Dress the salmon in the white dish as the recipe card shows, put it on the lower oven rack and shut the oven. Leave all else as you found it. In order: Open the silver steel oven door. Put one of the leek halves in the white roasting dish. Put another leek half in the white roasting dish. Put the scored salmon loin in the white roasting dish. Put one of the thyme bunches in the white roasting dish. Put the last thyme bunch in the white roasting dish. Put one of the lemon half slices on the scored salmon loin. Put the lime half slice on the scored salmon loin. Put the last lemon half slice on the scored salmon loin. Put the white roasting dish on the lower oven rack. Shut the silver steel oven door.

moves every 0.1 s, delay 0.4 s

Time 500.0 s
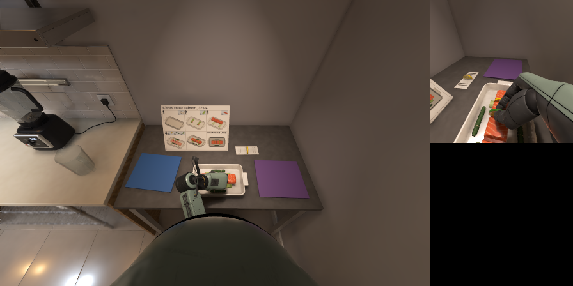C550 R507693355502582557599505488000t520544649i522564650m508554576r486551567e502666244 E500550

hold
hold
Rt501506498i501494498
Rt500502499i500498499
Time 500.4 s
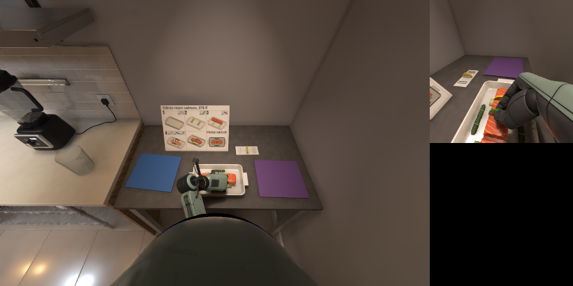C550 R507696356502582557599505489000t520544649i522564650m508554576r486551567e502666243 E500550

Rt500499500i500501500
hold
Rt500499500i500501500
Rt500499500
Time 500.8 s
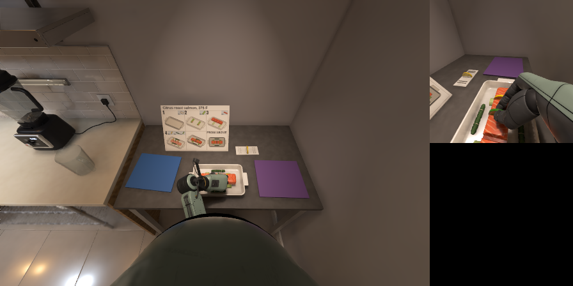C550 R507696356502582557599505489000t520544648i522564651m508554576r486551567e502666243 E500550

Rt500497500i499503500
Rt500493500i499508499m500500502r500499504
Rt501493500i499510500m500497505r500498507
Rt500496500i499508500m500499508r500498509
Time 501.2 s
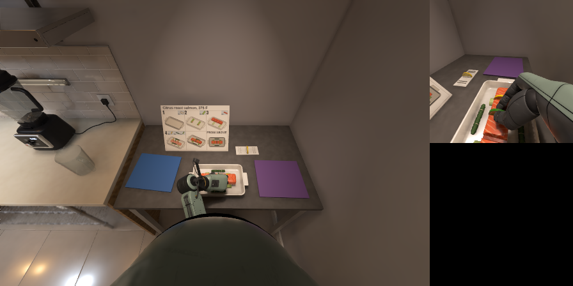C550 R507696356502582557599505489000t519542649i522566651m508554576r486551567e502666243 E500550

Rm500500505r500499507
Rt500501500m500500503r500499505
R500499500m500500503
R500491500t500501500r500500502
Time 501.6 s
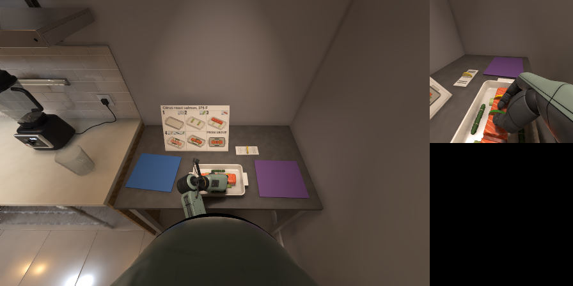C550 R507696356502582557599505489008t520535649i521573650m508552580r487549572e502666243 E500550

R500483500m500500503
R500480500m500500503
R500483500
R500490501m500501502
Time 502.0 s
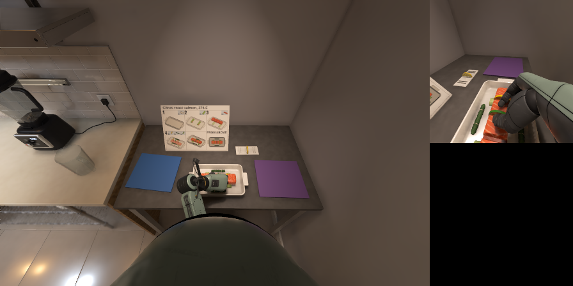C550 R507695355502582557599505489009t519536649i521576650m508552585r487548579e502666243 E500550

Rm500501502
hold
hold
R508500508t500499500i500502500
